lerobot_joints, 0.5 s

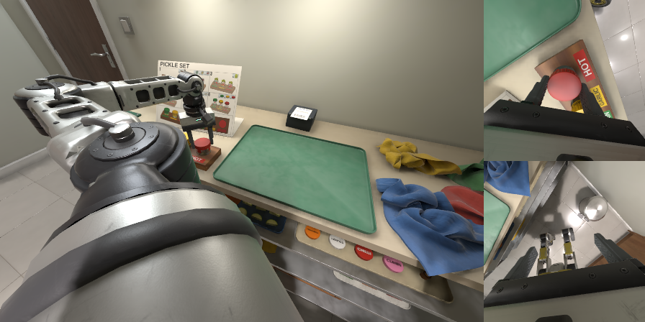R joints 133 40 -102 104 -55 98 -117, 372 -158 314, 0 0 -100, 0 -100 0, 110. L joints 93 120 -98 101 -92 85 -114, 186 600 72, 1 0 -100, -100 8 -1, 58. Torso joints 379. Base. Head 63 42. Camera 78 72 439, 34 66 -66, 89 -46 0
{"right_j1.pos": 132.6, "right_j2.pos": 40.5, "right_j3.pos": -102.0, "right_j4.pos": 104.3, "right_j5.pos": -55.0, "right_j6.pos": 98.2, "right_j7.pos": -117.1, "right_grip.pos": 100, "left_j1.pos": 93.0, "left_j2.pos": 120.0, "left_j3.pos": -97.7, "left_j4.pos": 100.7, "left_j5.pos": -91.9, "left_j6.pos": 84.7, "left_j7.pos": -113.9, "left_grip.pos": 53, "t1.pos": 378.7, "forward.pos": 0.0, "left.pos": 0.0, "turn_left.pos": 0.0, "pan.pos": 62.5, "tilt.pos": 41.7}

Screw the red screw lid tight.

{"right_j1.pos": 132.8, "right_j2.pos": 39.8, "right_j3.pos": -101.8, "right_j4.pos": 103.7, "right_j5.pos": -54.7, "right_j6.pos": 98.4, "right_j7.pos": -116.9, "right_grip.pos": 100, "left_j1.pos": 92.2, "left_j2.pos": 119.9, "left_j3.pos": -99.4, "left_j4.pos": 100.2, "left_j5.pos": -92.2, "left_j6.pos": 83.1, "left_j7.pos": -136.4, "left_grip.pos": 37, "t1.pos": 377.1, "forward.pos": -0.2, "left.pos": 0.1, "turn_left.pos": 0.0, "pan.pos": 62.4, "tilt.pos": 41.7}
